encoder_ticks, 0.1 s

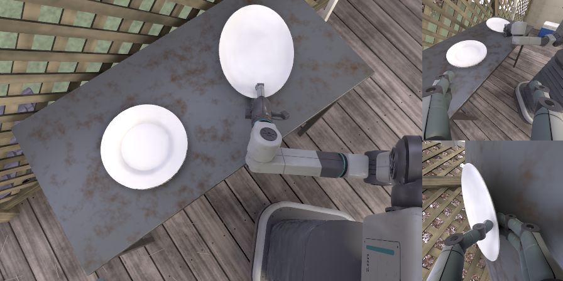R joints -9 12 -1 124 -52 -95 -100, 383 -520 38, 13 -87 -47, -7 47 -88, 3, tips 0 -8 143, 12 12 148, -12 12 148. L joints 61 31 -28 87 -81 93 -152, 582 84 245, -12 -80 -58, -98 17 -4, 126, tips 0 75 145, 12 -74 147, -12 -74 147. Torso joints 167. Camera 442 -108 855, 7 -26 -96, -98 -18 -3
1944,2181,2037,3464,1461,971,909,3,0,-8,143,12,12,148,-12,12,148,2739,2406,1725,3037,1126,3109,321,126,0,75,145,12,-74,147,-12,-74,147,167

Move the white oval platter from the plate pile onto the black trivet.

1944,2177,2027,3471,1451,962,907,14,0,-15,144,12,18,146,-12,18,146,2739,2406,1725,3037,1126,3109,321,126,0,75,145,12,-74,147,-12,-74,147,167
